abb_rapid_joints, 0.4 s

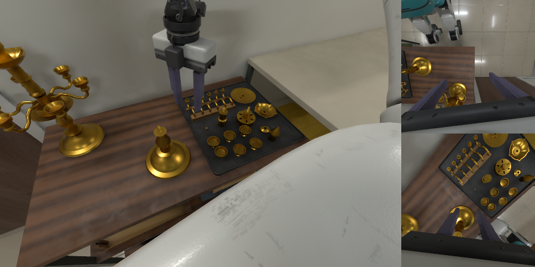R joints 126 40 -119 103 -64 80 117, 446 -194 179, 0 1 -100, -89 -46 0, 54. L joints 143 40 -123 87 -52 98 -142, 450 260 324, 0 0 -100, 0 100 0, 128. Torso joints 273. Base. Head -32 52. Camera 134 -40 476, 53 -33 -78, -53 -85 0
T_ROB_R: MoveAbsJ [126.2,39.8,-118.9,103.0,-63.9,80.5,116.8], vmax, fine, tool0;
T_ROB_R: g_MoveTo 53.6;
T_ROB_L: MoveAbsJ [143.3,40.3,-123.2,87.3,-52.2,97.7,-142.1], vmax, fine, tool0;
T_ROB_L: g_MoveTo 128.0;
Set_torso [273.3];
Set_base [0.0,0.0,0.0];
Set_head [-32.0,51.6];

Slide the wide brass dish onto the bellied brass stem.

T_ROB_R: MoveAbsJ [123.0,51.7,-122.8,96.2,-70.3,82.3,98.4], vmax, fine, tool0;
T_ROB_R: g_MoveTo 93.6;
Set_head [-31.9,51.6];
